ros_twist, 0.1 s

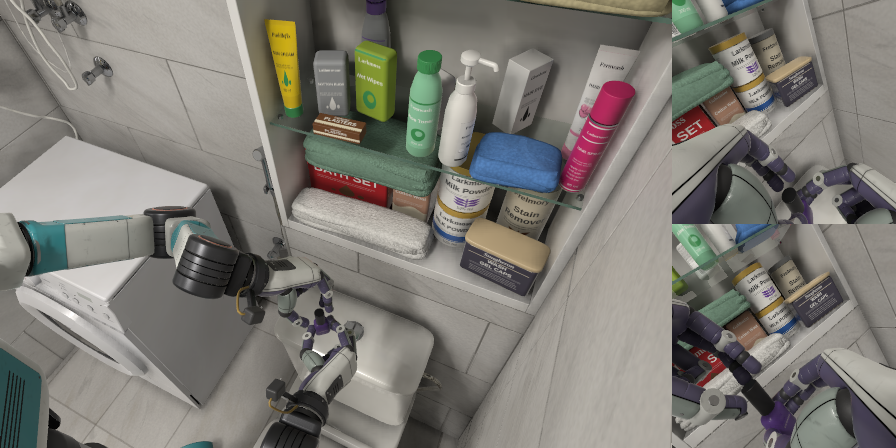R 509 33 1027, -1 95 -30, 100 0 -2, 20, tips 16 33 121, 24 67 123, 7 69 123, -8 29 64, -17 31 57. L 504 37 1085, 13 -25 -96, -93 -36 -3, 30, tips 15 -25 122, 23 -70 123, 6 -70 123, -8 -31 79, -18 -32 70. Camera 466 -318 1755, 15 61 -78, 94 -32 -6

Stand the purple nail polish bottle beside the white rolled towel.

right_twist: {linear: {x: 0.002, y: 0.004, z: 0.000}, angular: {x: 0.00, y: 0.00, z: 0.00}}
right_gripper: {position: 0.006}
right_thumb: {thumb_x: 0.000, thumb_y: 0.000, thumb_z: 0.000}
right_index: {index_x: 0.000, index_y: 0.000, index_z: 0.000}
right_middle: {middle_x: 0.000, middle_y: 0.000, middle_z: 0.000}
right_ring: {ring_x: 0.000, ring_y: 0.000, ring_z: 0.000}
right_little: {little_x: 0.000, little_y: 0.000, little_z: 0.000}
left_twist: {linear: {x: 0.003, y: 0.002, z: 0.010}, angular: {x: 0.63, y: -0.01, z: -1.81}}
left_gripper: {position: 0.030}
left_thumb: {thumb_x: 0.000, thumb_y: 0.000, thumb_z: 0.000}
left_index: {index_x: 0.000, index_y: 0.000, index_z: 0.000}
left_middle: {middle_x: 0.000, middle_y: 0.000, middle_z: 0.000}
left_ring: {ring_x: 0.000, ring_y: 0.000, ring_z: 0.000}
left_little: {little_x: 0.000, little_y: 0.000, little_z: 0.000}
